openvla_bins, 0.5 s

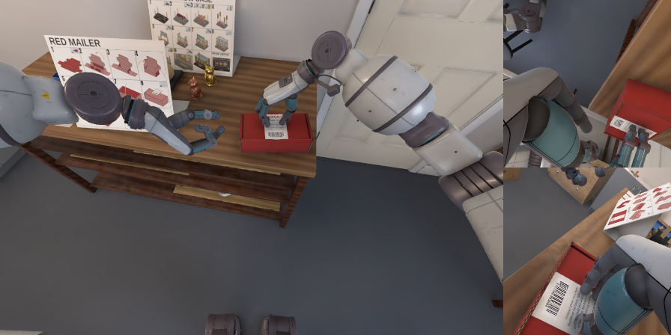R 79 -158 666, -1 51 86, -100 -2 -1, 30, tips 21 34 153, 30 83 155, 6 85 155. L -94 -117 524, 83 -40 40, -27 -90 -35, 5, tips 21 -40 153, 24 -76 155, 9 -54 93. Base. Camera 1346, 0 -54 -84

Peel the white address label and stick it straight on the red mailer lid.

128 147 117 140 128 128 65 129 127 128 128 128 128 128 127 127 128 128 128 128 128 128 12 128 128 128 128 128 128 128 128 128 128 128 128
